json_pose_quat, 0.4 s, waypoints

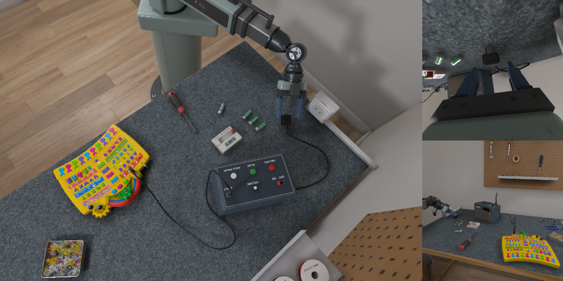R 528 517 61, 75 7 -66, -9 100 0, 62. Camera 992 231 900, -36 1 -93, -9 99 5
{"arm": {"position": [0.528, 0.517, 0.061], "rotation": [0.412, -0.042, 0.910, 0.021], "gripper": 0.062}}

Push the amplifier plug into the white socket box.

{"arm": {"position": [0.540, 0.519, 0.047]}}
